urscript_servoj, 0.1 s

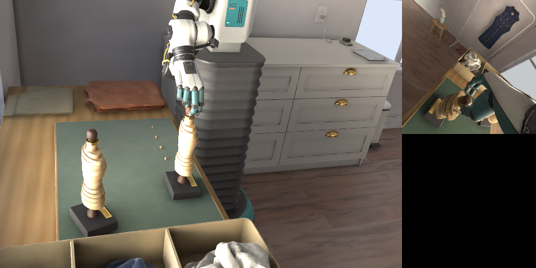R joints 45 18 92 20 -100 -2, 590 -331 304, -1 0 -100, 100 7 -1, 32, tips 15 24 125, 24 70 125, 6 70 125, -10 41 64, -21 39 57. Torso joints 382. Base. Camera 1642 -700 822, -82 32 -47, 30 95 11
servoj([0.7796, 0.3079, 1.6129, 0.3446, -1.7396, -0.0384])
rq_move(171)
set_thumb([0.015, 0.024, 0.125])
set_index([0.024, 0.070, 0.125])
set_middle([0.006, 0.070, 0.125])
set_ring([-0.010, 0.041, 0.064])
set_little([-0.021, 0.039, 0.057])
set_torso([0.382])
set_base([0.000, 0.000, 0.0000])

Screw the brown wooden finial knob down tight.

servoj([0.8497, 0.4161, 1.4850, 0.7463, -1.7725, -0.4426])
set_ring([-0.010, 0.041, 0.065])
set_little([-0.021, 0.040, 0.059])
set_base([0.000, 0.000, 0.0002])
